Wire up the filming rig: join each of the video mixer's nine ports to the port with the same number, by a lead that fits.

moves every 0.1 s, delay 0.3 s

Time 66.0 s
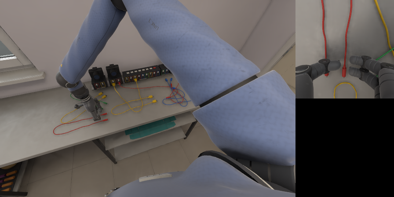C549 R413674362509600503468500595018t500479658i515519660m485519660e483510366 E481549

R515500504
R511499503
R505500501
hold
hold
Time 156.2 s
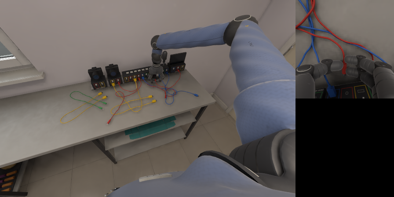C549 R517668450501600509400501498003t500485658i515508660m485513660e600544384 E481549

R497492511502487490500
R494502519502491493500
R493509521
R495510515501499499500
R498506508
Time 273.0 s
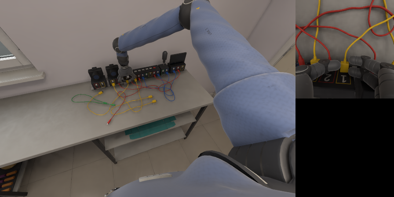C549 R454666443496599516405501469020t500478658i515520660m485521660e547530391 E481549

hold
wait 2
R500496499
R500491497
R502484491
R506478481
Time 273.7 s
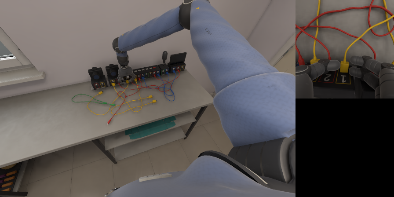C549 R454666443496599516405502469020t500478658i515521660m485521660e547530391 E481549

R501478473499501500500
R487483468497503501500e497493499
R471490471496504501500e481498499
R456496478496504502500e467507500
R448500483496504502500e459512499
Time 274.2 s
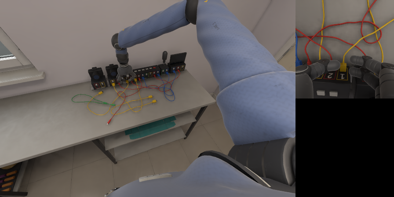C549 R454657433496599515404500471020t500478658i515521660m485521660e550524390 E481549

R448501485497504502500
R448501484497504502500
R450500485497504502500
R449500486497504502500e457512493
R448501485497504502500
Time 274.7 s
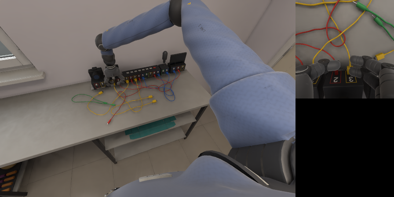C549 R429657423493599508403495478020t500478658i515521660m485521660e531528389 E481549

R447501485497504503500
R448501485497504503500
R451506486498504503500e459517488
R454515487498504503500
R460521488498504503500
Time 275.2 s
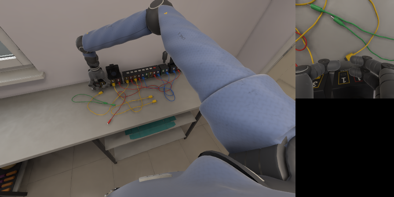C549 R401658416490599502401490486020t500478658i515521660m485521660e509535385 E481549

R470524491498503502500
R481521494499502502500
R491518496
R498515498
R501514499
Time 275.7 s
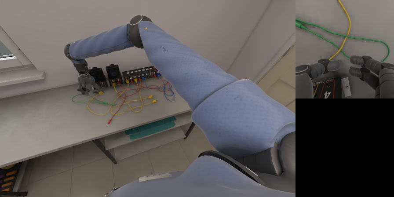C549 R383669411487599498401487493020t500478658i515521660m485521660e493547379 E481549

R501512499
hold
R503501495
R509501488t500499501e509498505
R516500482
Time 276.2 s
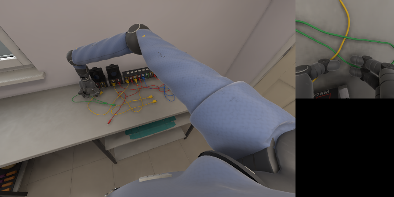C549 R382676411486599499401486493020t500479658i515521660m485521660e492552378 E481549

R519500480
R517495483t500498502
R510485489t500497502
R504473495
R501466498t500499500
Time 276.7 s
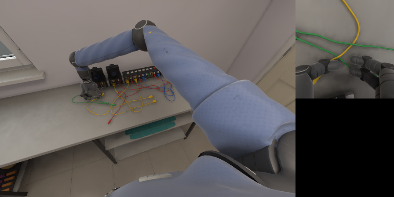C549 R389675403486599499401486493020t500479658i515521660m485521660e500549382 E481549

R500470498t500501499
R500482499
hold
R499500499
hold
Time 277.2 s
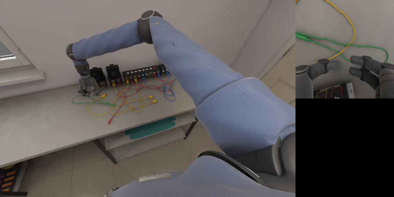C549 R390662402486599499401486493021t500477659i515521660m485521660e504542384 E481549

R499499498
Re495499498
hold
R499498498
hold
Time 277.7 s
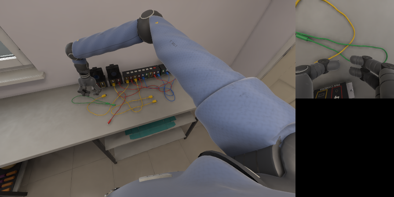C549 R390662402486599499401486493021t500478659i515521660m485521660e504541383 E481549

hold
hold
R504500500501509499500t500498500i500502500m500501500
R509501502503518498500
R513501504504526497500
R515501505504531496500m500501500
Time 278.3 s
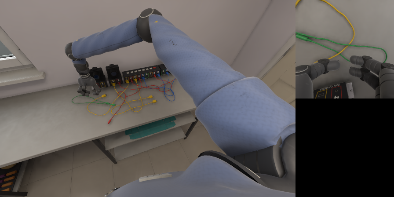C549 R391662402486599500401486498021t500478659i515521660m485521660e504541383 E481549

R515502505503533495500e493509498
R516503506503535495500e487499495
R516502506503535494500e481492492
R515501506502532494500e476486489
R513500506501528495500e480493491
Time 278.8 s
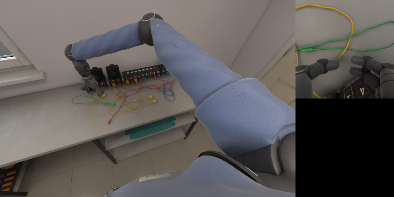C549 R399664406497599510414492551024t500476659i515523660m485522660e503543383 E481549

R510500504501522496500e485498493
R506500502501513497500e489501495
Re491501496
hold
hold
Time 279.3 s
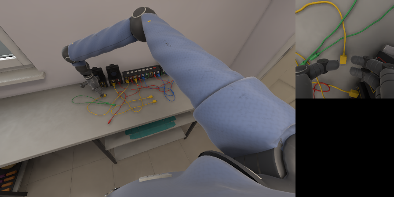C549 R406665409509599511445496583024t500476659i515523660m485523660e496539380 E481549

R500514498
R501528497499499501500
R500529496
R500518498
R499509498501500500500
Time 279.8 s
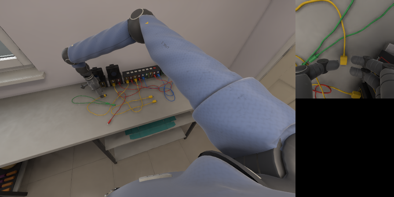C549 R406671409510599510445497583024t500476659i515523660m485523660e495543380 E481549

hold
hold
Rt500504500i500497501m500495500
Rt500505500i500496501
Rt500505500m500495500
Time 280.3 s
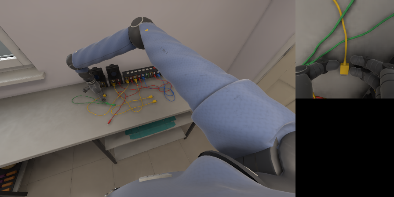C549 R406676408509599510445496583024t500476658i515522659m485523660e495547380 E481549

Rt500499500i500496501m500499500
R501500498i500496501
Ri500496501m500500499
Ri500496501
Ri500496501
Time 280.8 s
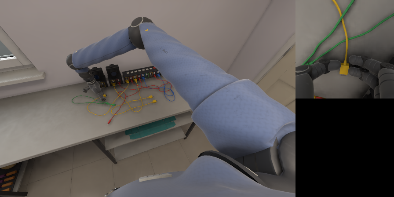C549 R406676408509599510445496583018t500478659i515517659m485519661e495546380 E481549

Ri500496501
Ri500496501
Ri500496501
Ri500496501
Ri500496501
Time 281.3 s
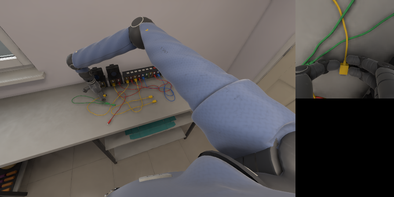C549 R406676408509599510445496583015t500478658i515511659m485519660e495546380 E481549

Ri500496501
Ri500496501
Ri500496501
Ri500495501
Rt500505498i500499499m500498499
